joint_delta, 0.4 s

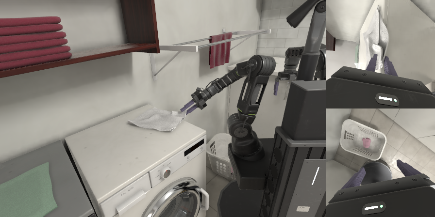R joints 91 -28 85 101 8 79 -8, 434 -198 883, 0 0 -100, 0 -100 0, 110. L joints 84 -36 64 137 -55 68 32, 232 483 876, -36 81 -46, 19 -42 -89, 25. Torso joints 320. Camera -745 458 1377, 89 14 -43, 11 -99 -10

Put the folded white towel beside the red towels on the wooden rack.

L505502499504493493505500
